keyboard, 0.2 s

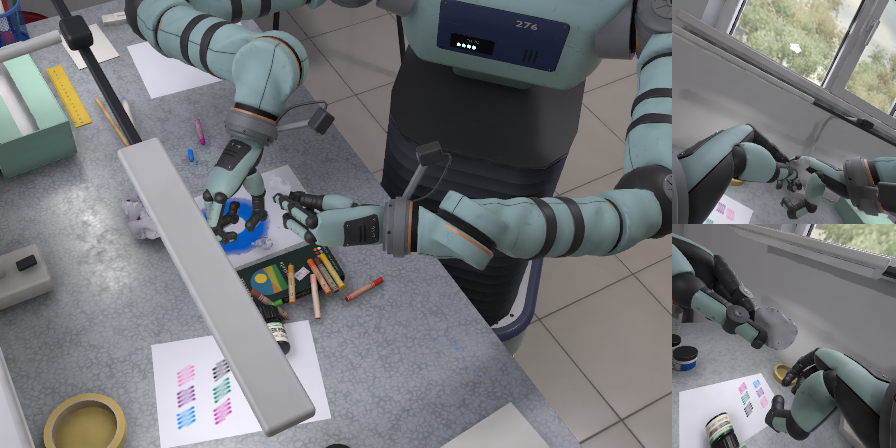R -79 787 632, 16 92 -37, -70 -16 -70, 7, tips 15 26 91, 15 54 92, 6 36 62. L -24 710 627, -72 24 66, 70 16 70, 0, tips 13 -37 105, 13 -46 106, 5 -38 53. Camera 963, 3 77 64, 100 -4 0

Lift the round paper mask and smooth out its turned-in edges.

R> x1 L> r5 w3
